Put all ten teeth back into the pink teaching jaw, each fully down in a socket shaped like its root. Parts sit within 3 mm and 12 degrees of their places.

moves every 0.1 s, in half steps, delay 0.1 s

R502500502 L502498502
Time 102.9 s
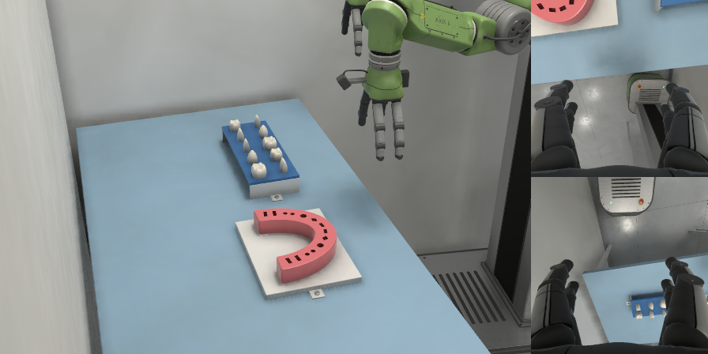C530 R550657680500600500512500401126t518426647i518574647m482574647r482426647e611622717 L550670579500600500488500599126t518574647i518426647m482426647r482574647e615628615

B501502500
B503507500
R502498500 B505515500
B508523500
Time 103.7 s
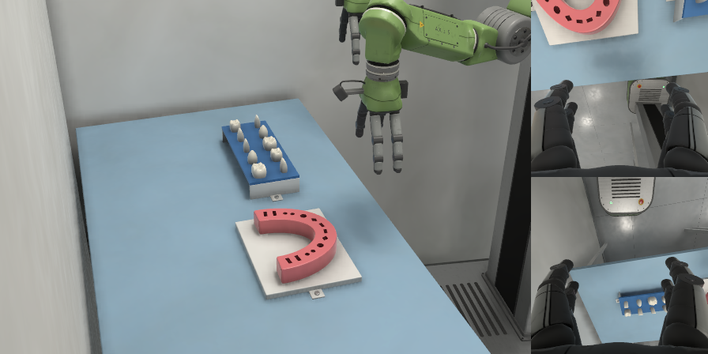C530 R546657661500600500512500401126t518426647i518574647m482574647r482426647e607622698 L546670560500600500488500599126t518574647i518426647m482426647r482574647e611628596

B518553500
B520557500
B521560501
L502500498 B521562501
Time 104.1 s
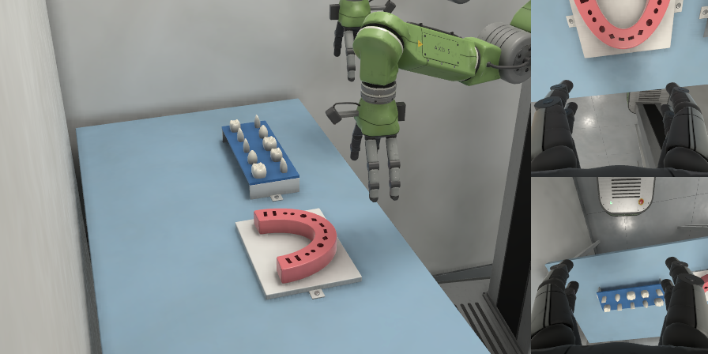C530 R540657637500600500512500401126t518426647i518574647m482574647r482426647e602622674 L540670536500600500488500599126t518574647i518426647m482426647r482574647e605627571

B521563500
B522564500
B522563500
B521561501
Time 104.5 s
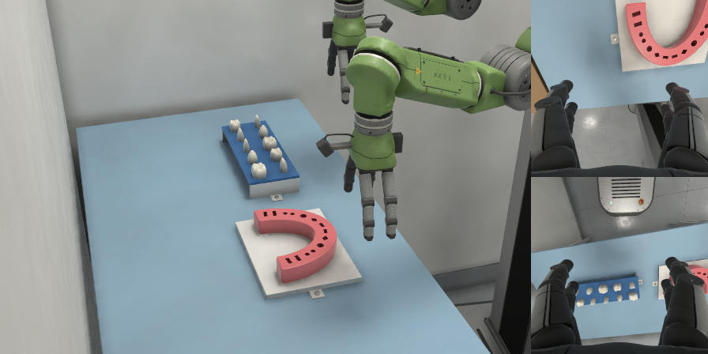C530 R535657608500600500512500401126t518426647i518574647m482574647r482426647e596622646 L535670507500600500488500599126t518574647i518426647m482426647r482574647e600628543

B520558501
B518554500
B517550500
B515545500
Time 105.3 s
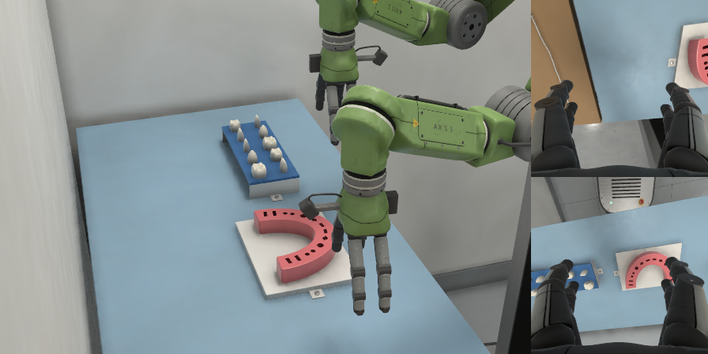C530 R526657568500600500513500401126t518426647i518574647m482574647r482426647e588622607 L527670467500600500487500599126t518574647i518426647m482426647r482574647e592627504

B503510500
hold
hold
hold
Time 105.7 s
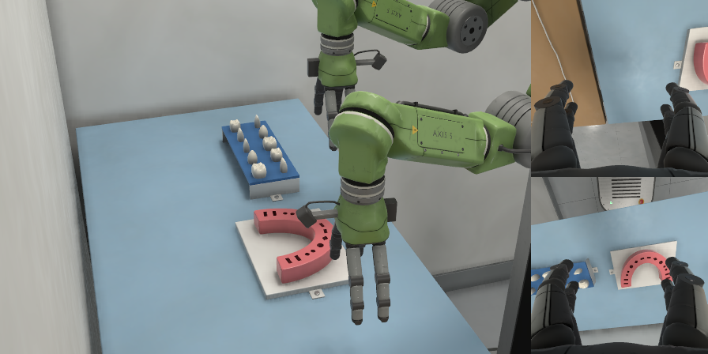C530 R526657566500600500513500401126t518426647i518574647m482574647r482426647e588622604 L526670465500600500487500599126t518574647i518426647m482426647r482574647e591627502

hold
hold
hold
hold
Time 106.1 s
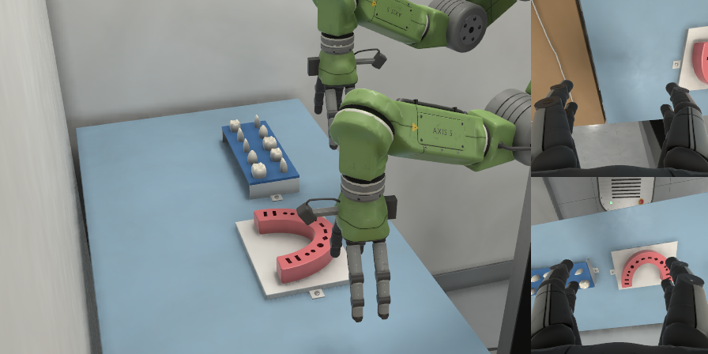C530 R526657566500600500513500401126t518426647i518574647m482574647r482426647e587622604 L526670465500600500487500599126t518574647i518426647m482426647r482574647e591628502

hold
hold
hold
R491506509500486500500t500502500i500498500m500498500r500502500 L506498483500494500500
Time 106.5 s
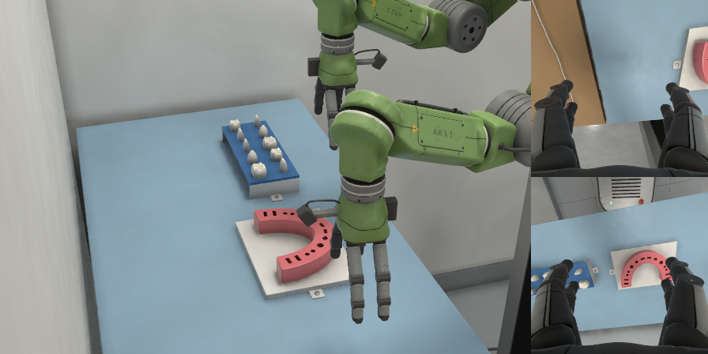C530 R526657566500600500513500401126t518426647i518574647m482574647r482426647e587622604 L526670465500600500487500599126t518574647i518426647m482426647r482574647e591628502

R477514513500474500500t500508500i500492500m500492500r500508500 L510498463500490500500
R469518515500466500500t500512500i500488500m500488500r500512500 L515500448500486500500
R470518517500464500500t500511500i500489500m500489500r500511500 L516500444500484500500
R472516519500464502500t500508499i500489499m500489499r500511499 L515498454500486500500
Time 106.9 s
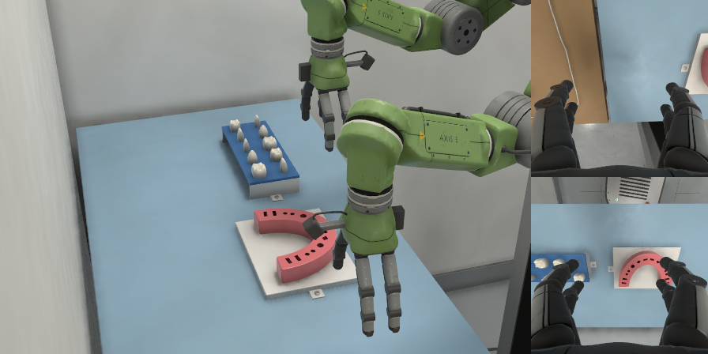C530 R520660569501600500535500406108t518438647i518562647m482562647r482438647e584623603 L529670456500600501478499598126t518574647i518426647m482426647r482574647e590627498

R472518519500464502500t500506500i500489500m500489500r500511500 L511496471498490500500
R472516519498462502500t500505500i500489500m500489500r500511500 L507496487
R472518521500462500500t500506500i500488500m500488500r500512500
R472518521500464500500t500507500i500489500m500489500r500511500
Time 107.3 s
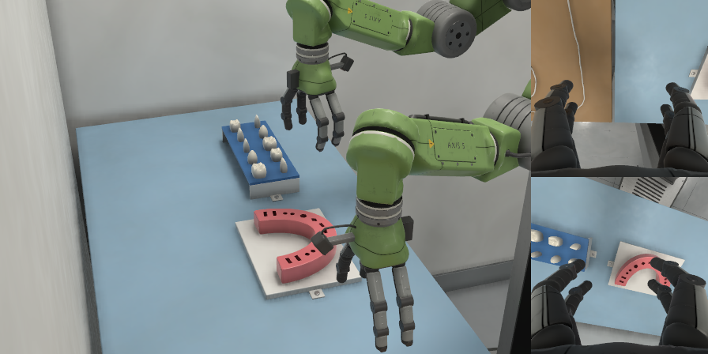C530 R514664573500600500559500419087t518445647i518549647m482549647r482451647e581624603 L530670451500600500474500596126t518574647i518426647m482426647r482574647e589626497

R472518521500464500500t500508500i500489500m500489500r500511500
R472518521500464502500t500509500i500488500m500488500r500512500
R472518521500464502500t500509500i500488500m500488500r500512500
R474518521500464502500t500509500i500489500m500489500r500510500
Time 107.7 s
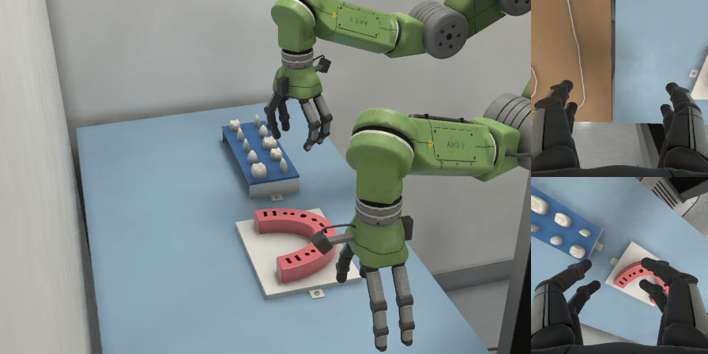C530 R507668577500600500578500438062t518456647i518535647m482535647r482465647e578624603 L530670451500600500474500596126t518574647i518426647m482426647r482574647e589626497

R474518521500464502500t500510500i500495500m500495500r500505500
R472516521500464502500t500512500i500497500m500497500r500504500
R472518523500462500500t500503500i500494499m500494499r500506499
R474518523498462500500t500511497i500480494m500480494r500520494
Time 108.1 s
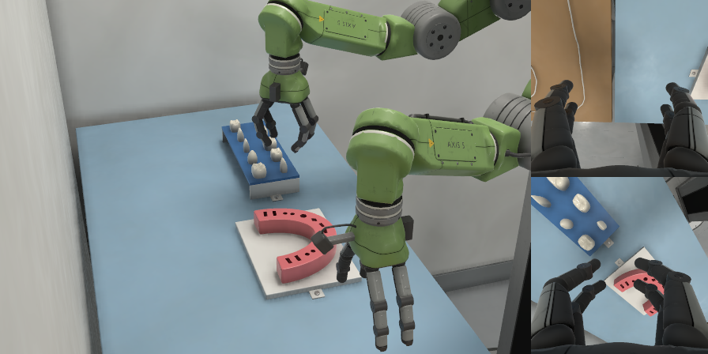C530 R501672582500600500592500462044t518468647i518528647m482528647r482472647e574624603 L530670451500600500474500596126t518574647i518426647m482426647r482574647e589626497

R474518523500464502500t500504500i500499500m500499500r500500499
R474518523500464502500t500509498i500493498m500493498r500507498
R474518523500464502500t500499502i500510503m500510503r500490503
R476520523500464500500t500498501
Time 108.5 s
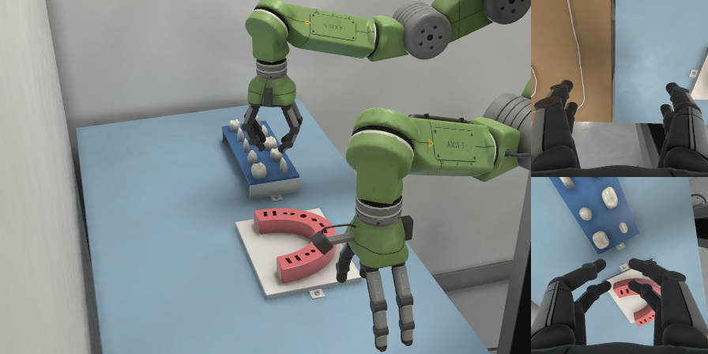C530 R495677586500600500599500488029t518475646i518520645m482520645r482479645e570624604 L530670451500600500474500596126t518574647i518426647m482426647r482574647e589626497

R476522523500464500500
R478526520500464502500
R480526520500464502500
R488526515500470500500
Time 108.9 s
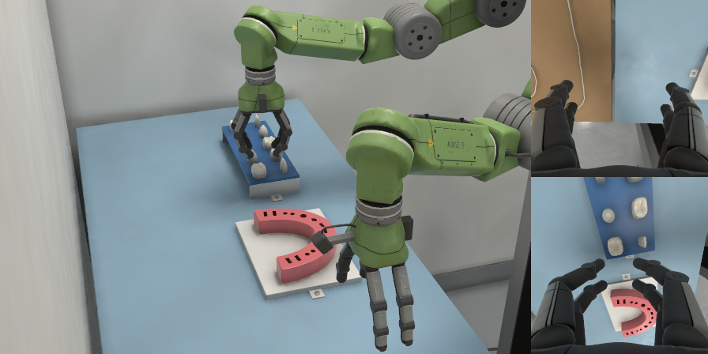C530 R490682591500600500599500515039t518472647i518527647m482527647r482472647e566624604 L530670451500600500474500596126t518574647i518426647m482426647r482574647e589626497

R495522511500476502500
R499512506500486502500
hold
hold
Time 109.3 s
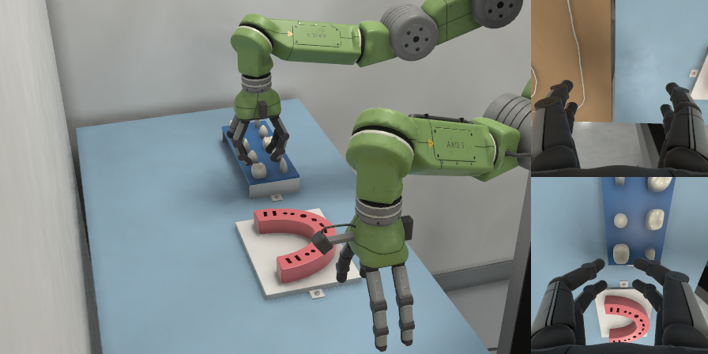C530 R489685592500600500596500526039t518472647i518527647m482527647r482472647e565625605 L530670451500600500474500596126t518574647i518426647m482426647r482574647e589626497

hold
R502500500
hold
L502498502
R502498502
hold
L502498502
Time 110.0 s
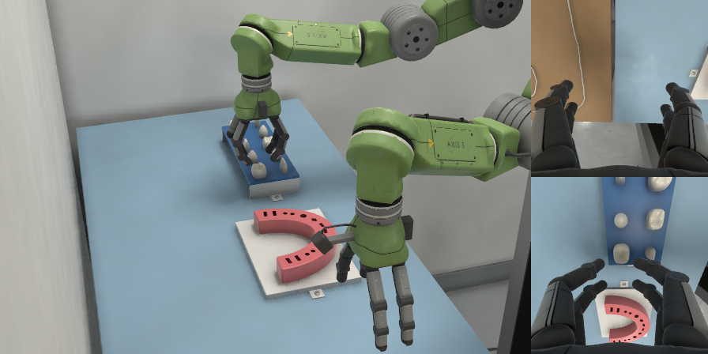C530 R489685592500600500597500526039t518472647i518527647m482527647r482472647e565625605 L530670451500600500474500596126t518574647i518426647m482426647r482574647e590626497

hold
R502502502
R504514502
R508530503
R508540503498500500500
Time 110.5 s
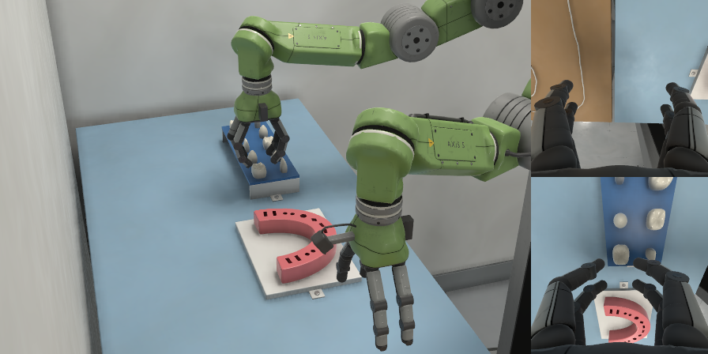C530 R490689592500600500597500526039t518472647i518527647m482527647r482472647e566627605 L530670451500600500474500596126t518574647i518426647m482426647r482574647e590626497

R504542502e500510502
R500532500e498504500
R502522500
R502510502
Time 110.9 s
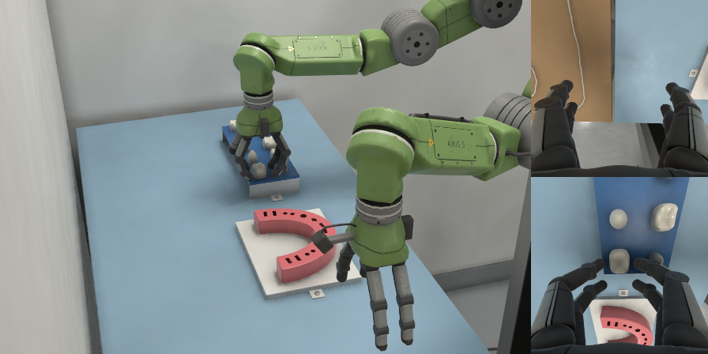C530 R490696592500600500597500526039t518472647i518527647m482527647r482472647e566628605 L530670452500600500474500596126t518574647i518426647m482426647r482574647e590626497

hold
hold
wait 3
R504498502
hold
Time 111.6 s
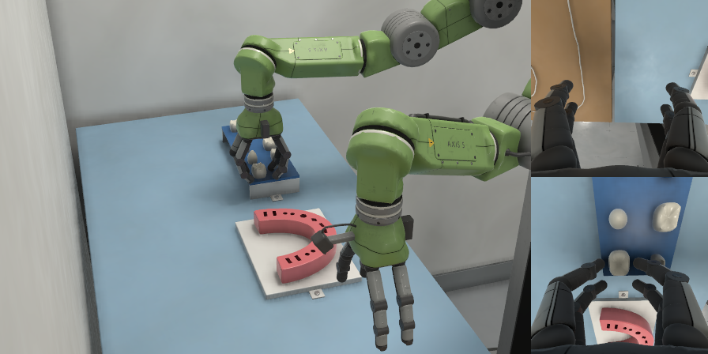C530 R490696592500600500597500526039t518472647i518527647m482527647r482472647e566629605 L530670452500600500474500596126t518574647i518426647m482426647r482574647e590626497

hold
hold
Rt500506500i500494500m500494500r500506500
Rt500511500i500488500m500488500r500512500
Rt500504499i500497499m500497499r500503499
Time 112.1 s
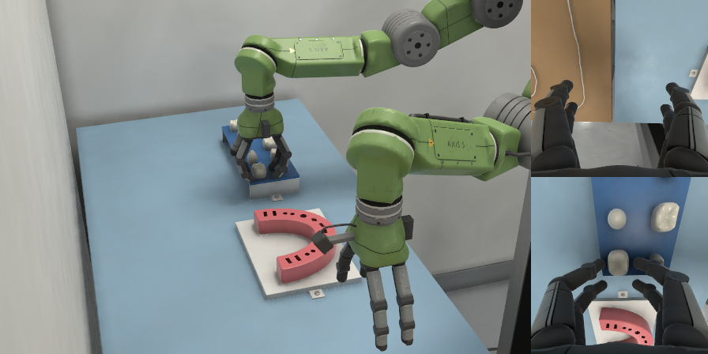C530 R490696592500600500597500526034t518475647i518525647m482525647r482475647e566629605 L530670452500600500474500596126t518574647i518426647m482426647r482574647e590626497

Rt500505499i500492498m500492498r500508498
Rt500509496i500486494m500488495r500511495
Rt500513496i500481493m500483494r500517494
R502488502
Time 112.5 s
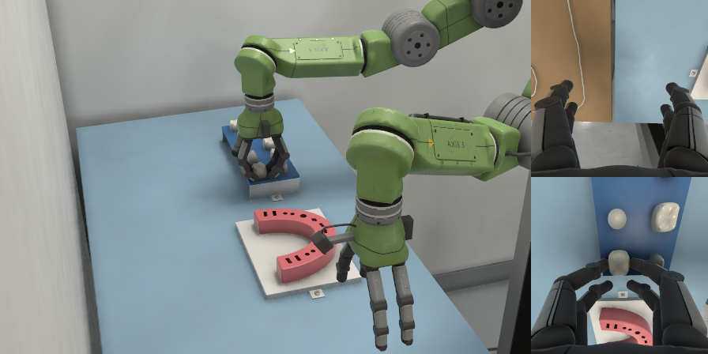C530 R490696592500600500597500526025t518479646i518520646m482513644r482487644e566629605 L530670452500600500474500596126t518574647i518426647m482426647r482574647e590626497

R502468502t500514496i500482494m500492497r500508498
R502454500500494500500
R504448500500484500500
R508450495500474500500t500513495i500481493
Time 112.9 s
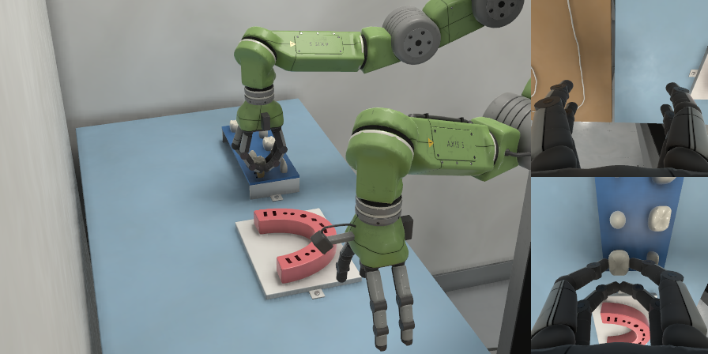C530 R490689592500600500596500529024t518480647i518520646m482506642r482494642e567626605 L530670452500600500474500596126t518574647i518426647m482426647r482574647e590626497

R509456489500466500500
R510462479500462500500
R513470470500460500500
R512480462500460500500
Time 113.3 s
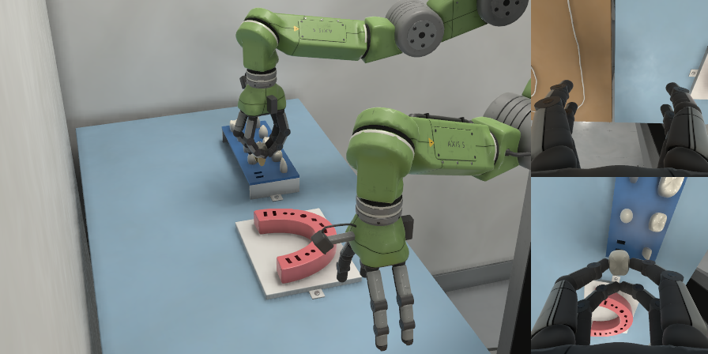C530 R492681589499600500585501552024t518480647i518520646m482506642r482494642e568622604 L530670452500600500474500596126t518574647i518426647m482426647r482574647e590626497

R514490460500462498500
R512494459500462498500
R512496459500462500500
R512498461500462500500
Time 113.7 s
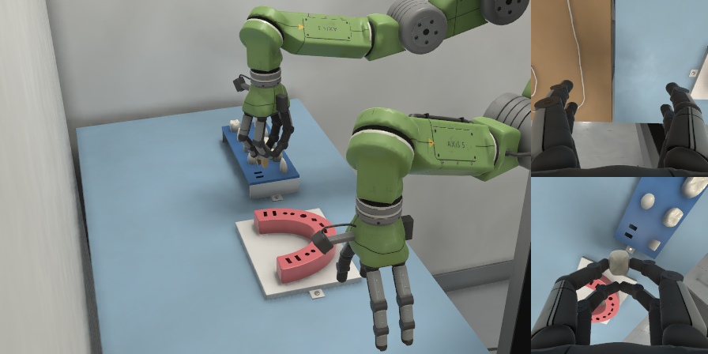C530 R494679580500600500567500574024t518480647i518520646m482506642r482494642e568620601 L530670451500600500474500596126t518574647i518426647m482426647r482574647e590626497

R512500461500460500500
R512498461498460500500
R512498461498462500500
R512498461498462502500
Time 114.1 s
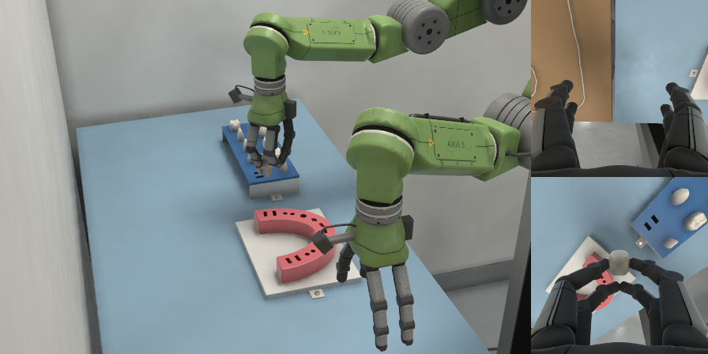C530 R496679571500600500543500590024t518480647i518520646m482506642r482494642e568620598 L530670451500600500474500596126t518574647i518426647m482426647r482574647e590626497

R510498461500462502500
R510500463500462500500
R510504461500462500500
R508512465498462500500
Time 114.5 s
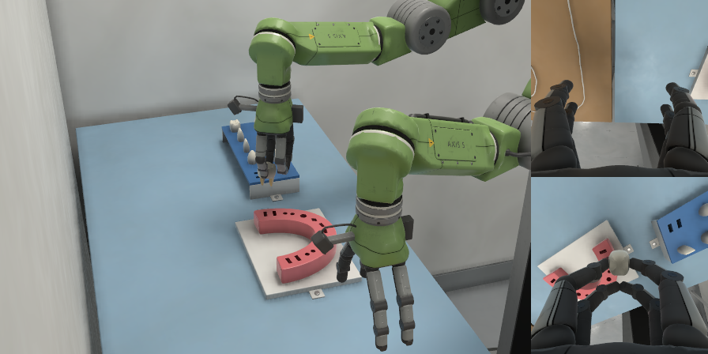C530 R498679562500600500516500599024t518480647i518520646m482506642r482494642e568619595 L530670451500600500474500596126t518574647i518426647m482426647r482574647e590626497

R507522473498462500500
R506528483498468500500
R503528494500482500500
R502520500500494500500
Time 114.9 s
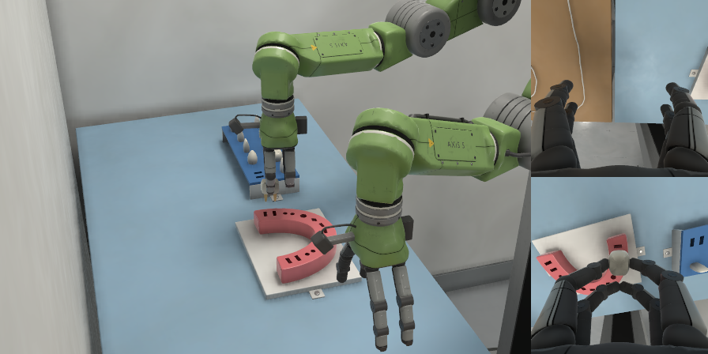C530 R499684557500600500491500600024t518480647i518520646m482506642r482494642e567620594 L530670451500600500474500596126t518574647i518426647m482426647r482574647e590626497

hold
R502500502
hold
hold
R500514504498498502500
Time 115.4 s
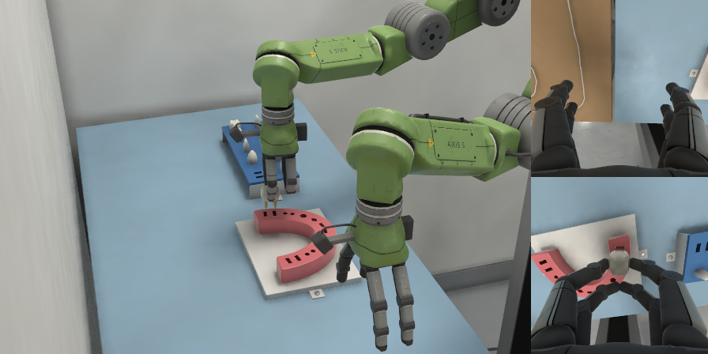C530 R499686557500600500490500599024t518480647i518520646m482506642r482494642e567621594 L530670451500600500474500596126t518574647i518426647m482426647r482574647e590626497

R500530504496496502500
R500538504
R500532502
R502524502
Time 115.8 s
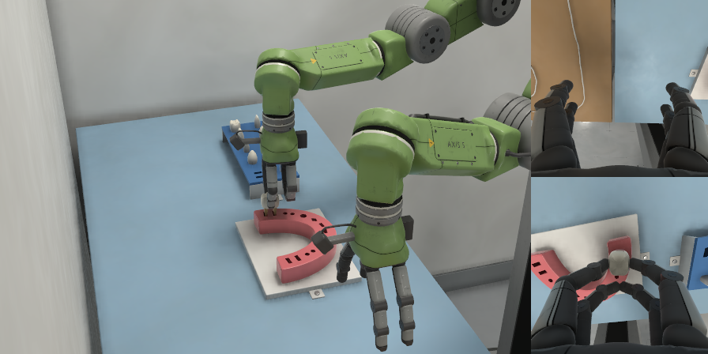C530 R499692557500600498488501599024t518480647i518520646m482506642r482494642e567624594 L530670451500600500474500596126t518574647i518426647m482426647r482574647e590626497

R502516502
R502508502
hold
hold
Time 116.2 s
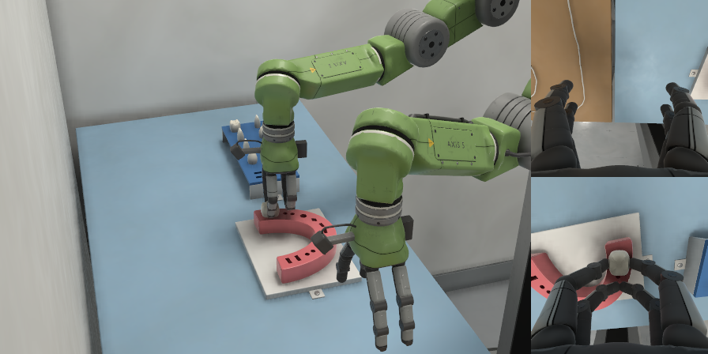C530 R499695557499600498488502599024t518480647i518520646m482506642r482494642e567625594 L530670451500600500474500596126t518574647i518426647m482426647r482574647e590626497

Rt500510497i500486496m500497499r500503499
R500496502t500503499i500495499m500499500r500501500
Rt500499500i500501500m500501500r500499500
Rt500499500m500501500r500499500
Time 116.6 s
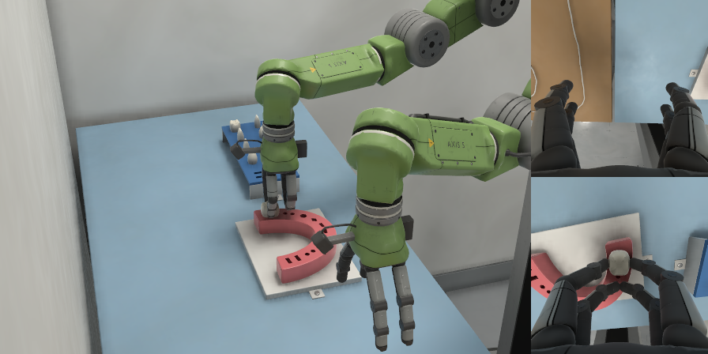C530 R499695557499600498488502599026t518479647i518521647m482507642r482493642e567624594 L530670451500600500474500596126t518574647i518426647m482426647r482574647e590626497

Rt500498500i500502500m500502500r500498500
Rt500498500i500502500m500502500r500497500
R502498502t500499500i500500499m500501500r500499500
R502482502t500496500i500504500m500510502r500489502e500486500 Le498502500
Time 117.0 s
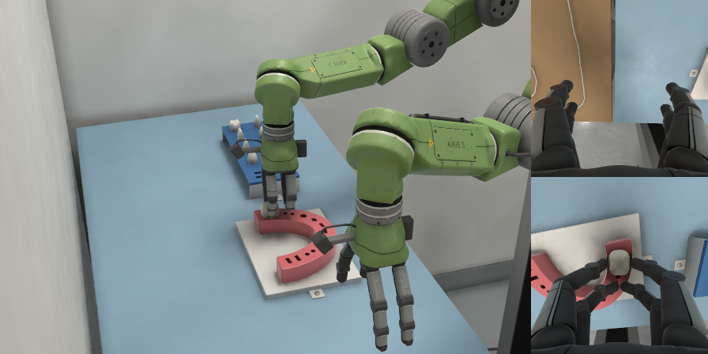C530 R499695557499600498488502599030t518477647i518523647m482509642r482491642e567624594 L530670451500600500474500596126t518574647i518426647m482426647r482574647e590626497

R502462504500502500500t500497500i500503500m500513503r500487503
R498450520500512500500m500513503r500487503
R493452543500524500500m500509502r500491502
R487464564500534500500
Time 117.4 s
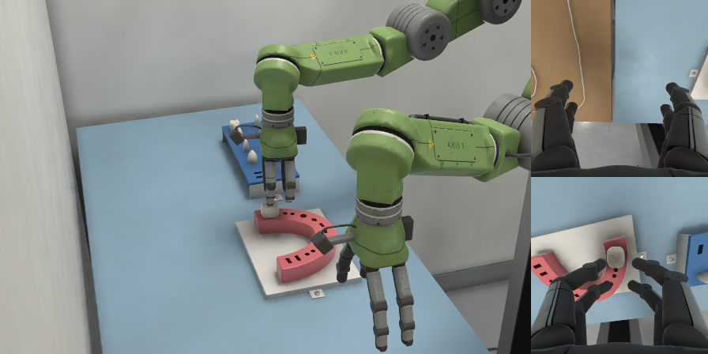C530 R498686561499600498497502600036t518474647i518526647m482522645r482477646e568621596 L530670451500600500474500596126t518574647i518426647m482426647r482574647e589626497

R485484580502538498500m500503501r500497501
R481496589502540498500m500502501
R480498591500538500500
R479498589500538500500
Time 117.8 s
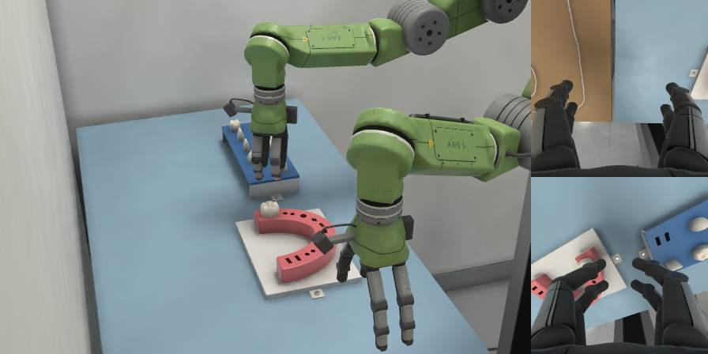C530 R494684579499600498525502597036t518474647i518526647m482525647r482474646e569621602 L530670452500600500474500596126t518574647i518426647m482426647r482574647e589626497

R479498589502538500500
R479500589502540500500
R479500589502540500500
R479498589502538500500
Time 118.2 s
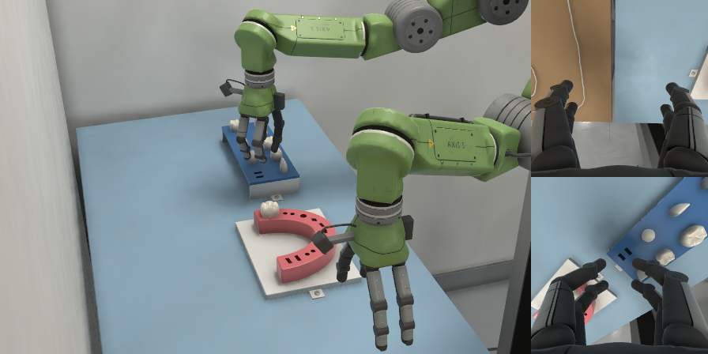C530 R489684597499600499552501585036t518474647i518526647m482526647r482474646e566621607 L530670451500600500474500596126t518574647i518426647m482426647r482574647e589626497

R479498589502538500500
R477498589502538500500
R477500589502538500500
R478500591500538500500
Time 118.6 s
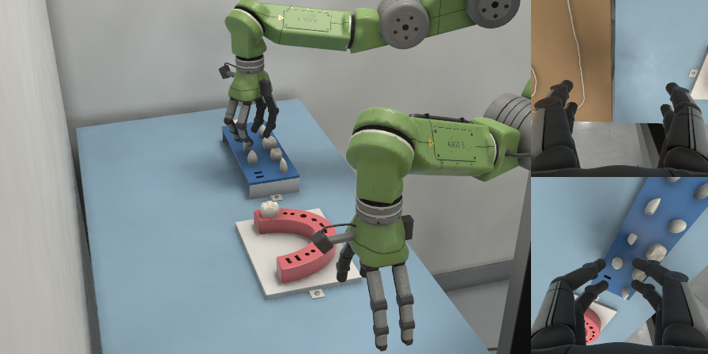C530 R484684616500600500574500568036t518474647i518526647m482526647r482474646e561621612 L530670452500600500474500596126t518574647i518426647m482426647r482574647e590626497

R478498591500540500500
R476498591502540502500
R477500589502538502500
R479512583502536500500
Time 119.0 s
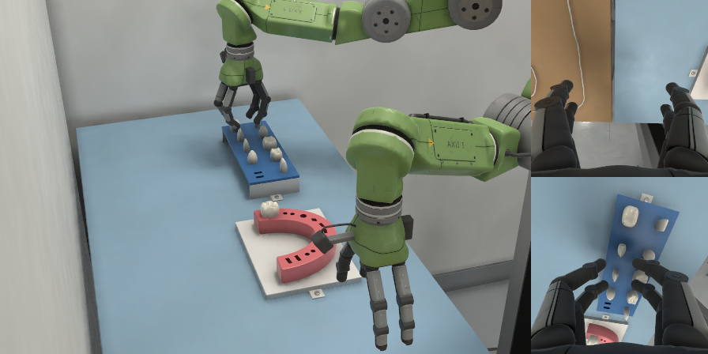C530 R479684636500600500590501544036t518474647i518526647m482526647r482474646e554620619 L530670452500600500474500596126t518574647i518426647m482426647r482574647e590626497

R482524572500534500500
R489538547500524500500
R496548521502512502500
R500544504502504502500
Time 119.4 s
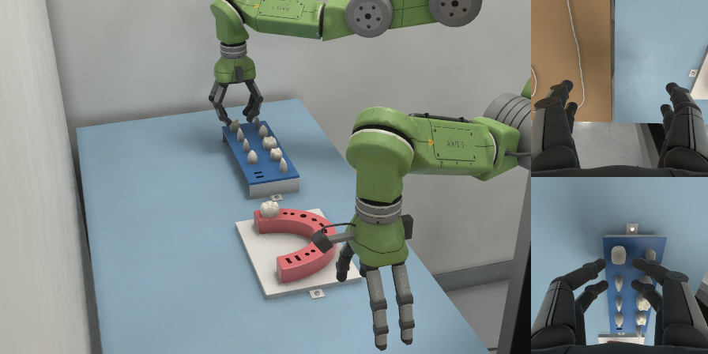C530 R476692646500600500596500527036t518474647i518526647m482526647r482474646e549621624 L530669452500600500474500596126t518574647i518426647m482426647r482574647e590626497

R502530498
R502516498
hold
hold
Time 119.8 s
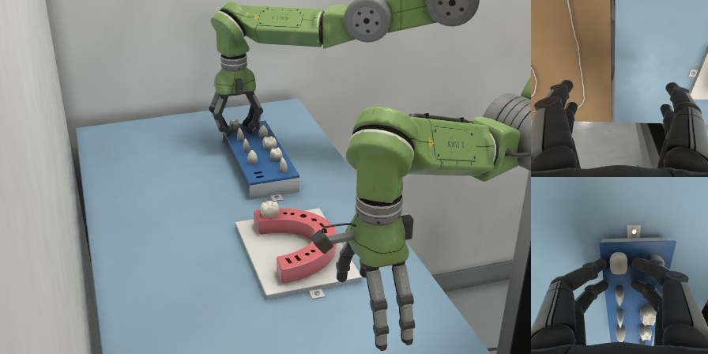C530 R475696646500600500597500526036t518474647i518526647m482526647r482474646e549623624 L530670452500600500474500596126t518574647i518426647m482426647r482574647e590626497

hold
hold
hold
R504498498
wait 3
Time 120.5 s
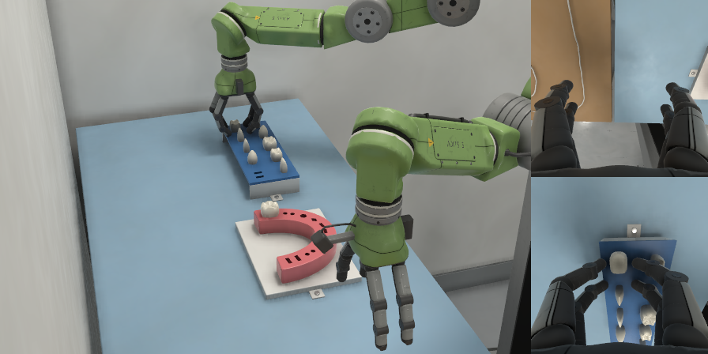C530 R476696646500600500596500526036t518474647i518526647m482526647r482474646e549623624 L530670452500600500474500596126t518574647i518426647m482426647r482574647e590626497

Rt500505500i500496500m500495500r500504500
Rt500511500i500490500m500490500r500510500
Rt500512500i500488500m500488500r500512500
Rt500503499i500496499m500496499r500504499
Rt500506497i500491497m500492497r500507497
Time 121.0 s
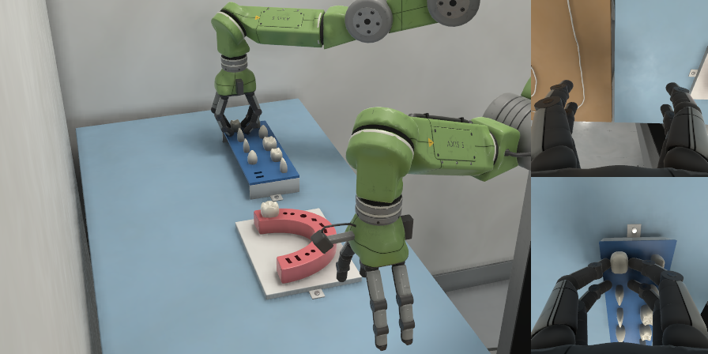C530 R476696646500600500596500526021t518482648i518519647m482516647r482484647e549623624 L530670452500600500474500596126t518574647i518426647m482426647r482574647e590626497

Rt500510495i500485493m500488494r500512494
R502492500t500512495i500483493m500487494r500513494
R502472500t500513495i500482493m500490496r500510496
R504448498500496500500
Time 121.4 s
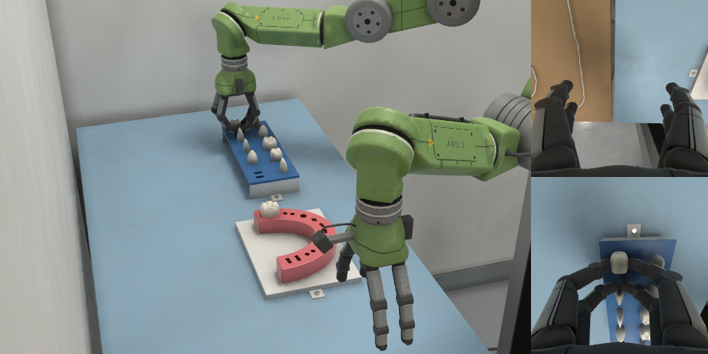C530 R476695646500600500596500526020t518483646i518518646m482506642r482493642e550622624 L530670452500600500474500596126t518574647i518426647m482426647r482574647e590626497

R507426489500488500500r500505499
R515424472500480500500
R524442443500474500500
R531466418500470498500
